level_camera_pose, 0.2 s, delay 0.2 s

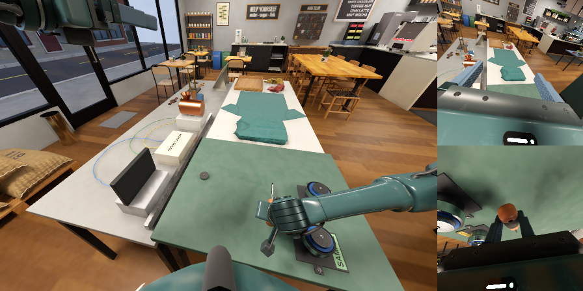R 176 493 251, 14 88 44, -95 -1 32, 32. L -175 -5 376, 47 17 87, 88 -1 -47, 110. Base. Camera 570, 0 62 79, 100 0 0
R544623313514588544405499532032 L456499344547517587588499453110 B500500500

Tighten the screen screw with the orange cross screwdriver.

R546599320508599513417499556000
